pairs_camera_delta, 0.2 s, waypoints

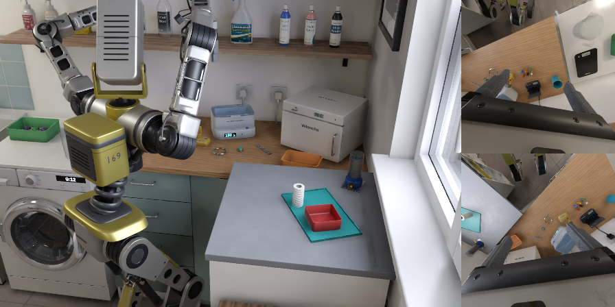R -99 -345 1628, 0 88 47, -74 -31 60, 110. L -391 -356 1806, 0 88 47, -74 -31 60, 110. Base. Camera 851, 0 -89 -46

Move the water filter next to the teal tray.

R: position x=+1 y=+0 z=+1 | L: position x=+1 y=+0 z=+1 | base forward=+0 left=+0 turn_left=-1.6
